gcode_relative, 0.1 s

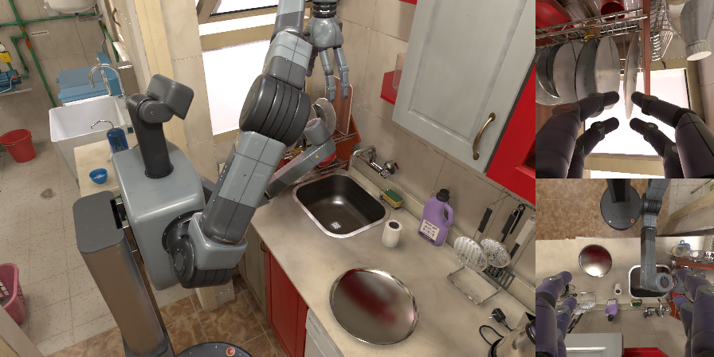R 534 41 783, 0 0 -100, 0 100 0, 151, tips 22 -87 176, 22 87 176, -22 87 176, -22 -87 176. L 677 425 424, 15 91 -38, -98 19 7, 16, tips 22 18 176, 22 -17 176, -22 -18 176, -22 17 176. Camera -29 -740 1184, 36 71 -61, 89 -46 -2

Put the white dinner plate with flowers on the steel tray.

T2 G91 G1 X1.1 Y0.3 Z-2.4 A-0.4 B0.9 C1.6 S16.1
